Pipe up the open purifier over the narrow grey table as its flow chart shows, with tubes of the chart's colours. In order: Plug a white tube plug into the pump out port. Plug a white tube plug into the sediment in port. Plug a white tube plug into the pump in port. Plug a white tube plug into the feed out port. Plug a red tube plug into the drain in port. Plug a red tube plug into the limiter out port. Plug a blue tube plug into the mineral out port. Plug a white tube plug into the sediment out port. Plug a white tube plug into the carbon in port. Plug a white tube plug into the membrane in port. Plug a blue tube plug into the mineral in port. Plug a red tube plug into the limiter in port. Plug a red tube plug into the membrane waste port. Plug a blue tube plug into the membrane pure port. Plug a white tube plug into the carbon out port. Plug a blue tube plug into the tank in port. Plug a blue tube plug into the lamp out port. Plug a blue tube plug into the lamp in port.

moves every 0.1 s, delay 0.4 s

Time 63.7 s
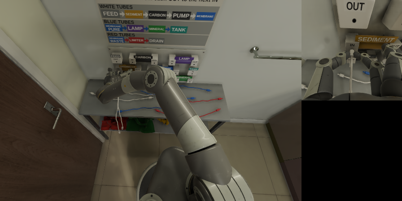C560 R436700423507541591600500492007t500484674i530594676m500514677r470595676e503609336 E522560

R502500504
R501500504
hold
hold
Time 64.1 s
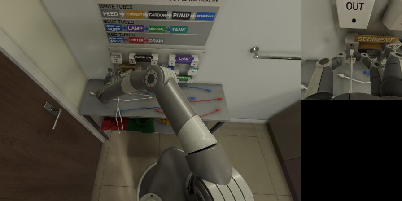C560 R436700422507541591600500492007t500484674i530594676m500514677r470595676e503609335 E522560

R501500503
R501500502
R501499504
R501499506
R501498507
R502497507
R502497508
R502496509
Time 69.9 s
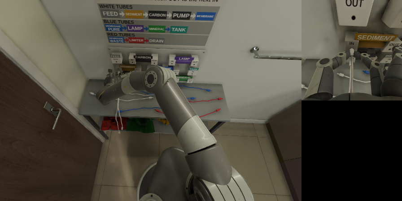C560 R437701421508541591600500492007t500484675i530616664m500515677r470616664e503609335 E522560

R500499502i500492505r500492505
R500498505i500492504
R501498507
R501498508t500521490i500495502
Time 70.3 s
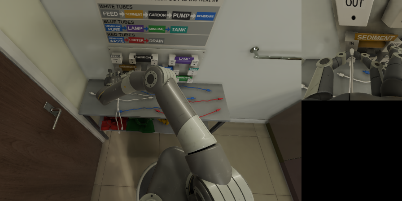C560 R437701421508541591600500492007t500484675i530608669m500515677r470607670e503609334 E522560

R502498510i500496502
R502498510
hold
R502497510
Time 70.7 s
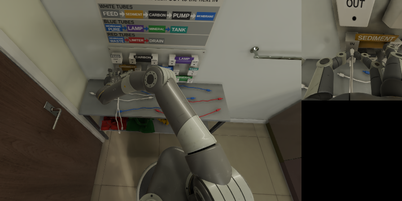C560 R436701422507541591600500492007t500485675i530598675m500515677r470600675e503609335 E522560

hold
R503498510
R503499510
R502500508
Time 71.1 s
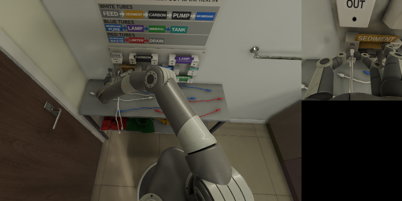C560 R436701422507541591600500492007t500485675i530595676m500515677r470600675e503609335 E522560

R502500504
R502499502
hold
R501499503
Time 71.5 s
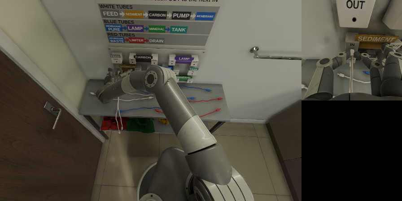C560 R436701422507542591600500492007t500485675i530594676m500515677r470600675e503609335 E522560

hold
hold
R501499502
R501498503
R501499505
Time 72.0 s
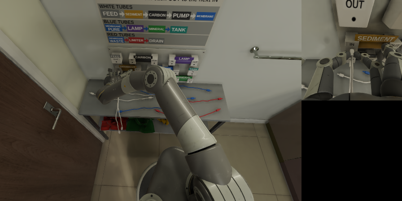C560 R436701422507541591600500492007t500485675i530594676m500515677r470600675e503609335 E522560

R501500507
R501501508
R502501509
R502501509
R503502510
R503503511
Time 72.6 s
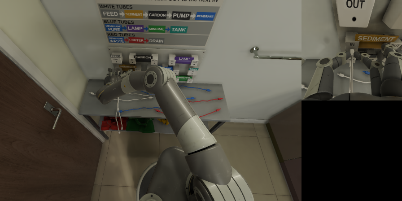C560 R436701422507541591600500492007t500485675i530594676m500515677r470600675e503609335 E522560

hold
R503501511
R503499510
R503498506e504501502
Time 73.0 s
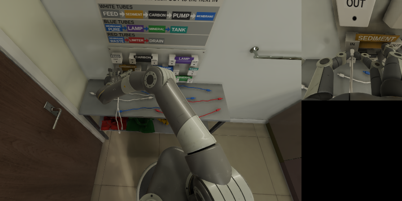C560 R436701423507541591600500492007t500485675i530594676m500515676r470600675e502610335 E522560

R502497502
R502498501
R501499501
R501499501
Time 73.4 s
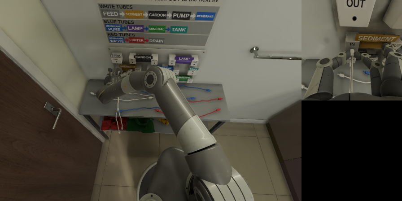C560 R436701423507541591600500492007t500485674i530594676m500515676r470600675e503610335 E522560

hold
hold
hold
hold
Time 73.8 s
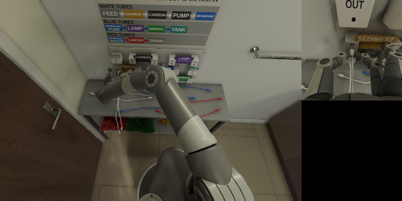C560 R437701422507541591600500492007t500485675i530594676m500515677r470600675e504609335 E522560

hold
Rt500511496m500483493
Rt500499500m500499500
Rt500498500m500501500
Rt500497500m500502500
Rm500502500
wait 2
Rm500500499
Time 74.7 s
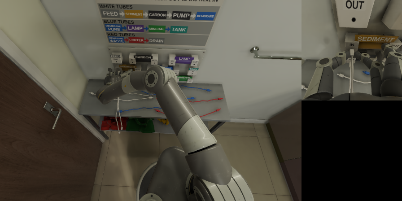C560 R437701422507541591600500492010t500483675i530594676m500516677r470600675e504609335 E522560

hold
hold
hold
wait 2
R500500499
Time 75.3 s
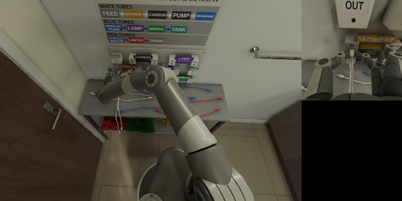C560 R437701422508541591600500492014t500481675i530594676m500518676r470600675e504609335 E522560

Rt500498500i500509496m500500501r500507496
Ri500515492m500501501r500513492
Rt500497500i500517490m500502501r500517489
R500500500i500516490r500516489
Rt500498501i500515489
R500500499i500511491r500506495
R500501497i500506495r500505496
